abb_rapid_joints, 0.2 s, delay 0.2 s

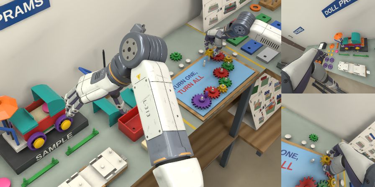R joints -40 38 53 107 41 -64 29, 280 -660 64, 6 5 -100, 63 -78 0, 16, tips 15 26 124, 16 68 125, 6 45 63, -10 43 56, -22 42 51. L joints 99 13 -70 80 61 -97 60, 625 -2 420, 0 0 -100, -100 0 0, 96, tips 15 12 123, 21 -106 124, 4 -106 125, -13 -107 122, -28 -104 102. Torso joints 725. Base. Camera 484 548 1074, 5 -68 -73, -100 -9 1
T_ROB_R: MoveAbsJ [-40.3,37.7,53.0,106.5,41.2,-64.0,28.6], vmax, fine, tool0;
T_ROB_R: g_MoveTo 15.7;
T_ROB_R: Set_thumb [15.3,25.6,124.2];
T_ROB_R: Set_index [15.6,67.8,125.4];
T_ROB_R: Set_middle [6.1,44.7,62.9];
T_ROB_R: Set_ring [-10.1,43.0,55.7];
T_ROB_R: Set_little [-22.1,42.0,51.0];
T_ROB_L: MoveAbsJ [99.3,12.6,-69.8,79.6,60.8,-97.2,60.3], vmax, fine, tool0;
T_ROB_L: g_MoveTo 96.0;
T_ROB_L: Set_thumb [15.1,12.0,123.1];
T_ROB_L: Set_index [21.1,-105.7,124.2];
T_ROB_L: Set_middle [4.0,-106.2,125.3];
T_ROB_L: Set_ring [-12.5,-106.9,121.6];
T_ROB_L: Set_little [-28.1,-104.4,102.2];
Set_torso [724.6];
Set_base [0.0,0.0,0.0];

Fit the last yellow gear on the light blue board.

T_ROB_R: MoveAbsJ [-40.8,34.8,54.0,105.5,45.2,-58.1,23.9], vmax, fine, tool0;
T_ROB_R: g_MoveTo 0.7;
T_ROB_R: Set_thumb [15.8,35.8,122.1];
T_ROB_R: Set_index [16.4,58.0,122.4];
T_ROB_R: Set_middle [6.1,44.8,63.6];
T_ROB_R: Set_ring [-10.2,43.2,55.4];
T_ROB_R: Set_little [-21.7,42.0,51.2];
T_ROB_L: MoveAbsJ [99.3,12.6,-69.8,79.5,60.8,-97.2,60.2], vmax, fine, tool0;
Set_base [0.1,0.0,0.0];
